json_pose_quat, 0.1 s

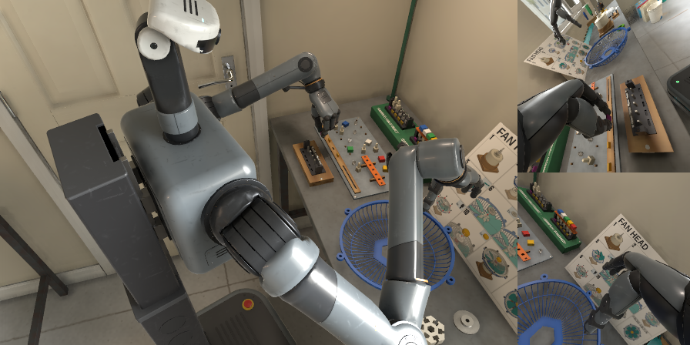R 560 -233 193, 0 0 -100, 100 0 0, 96, tips 17 -13 122, 29 106 123, 6 107 125, -18 107 121. L 549 212 93, 2 -1 -100, -8 100 -2, 0, tips 16 -34 124, 24 -58 126, 6 -44 67, -13 -41 60. Base. Camera -68 -530 897, 31 62 -72, 86 -51 -7
{"right": {"position": [0.560, -0.233, 0.193], "rotation": [0.001, -0.707, -0.707, 0.000], "gripper": 0.096, "thumb": [0.017, -0.013, 0.122], "index": [0.029, 0.106, 0.123], "middle": [0.006, 0.107, 0.125], "ring": [-0.018, 0.107, 0.121]}, "left": {"position": [0.549, 0.212, 0.093], "rotation": [0.011, -0.038, 0.999, -0.008], "gripper": 0.000, "thumb": [0.016, -0.034, 0.124], "index": [0.024, -0.058, 0.126], "middle": [0.006, -0.044, 0.067], "ring": [-0.013, -0.041, 0.060]}, "base": [0.000, 0.000, 0.000]}

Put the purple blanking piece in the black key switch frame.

{"left": {"position": [0.535, 0.217, 0.104], "rotation": [0.015, -0.038, 0.999, -0.008], "thumb": [0.018, -0.042, 0.122], "index": [0.023, -0.050, 0.123]}}
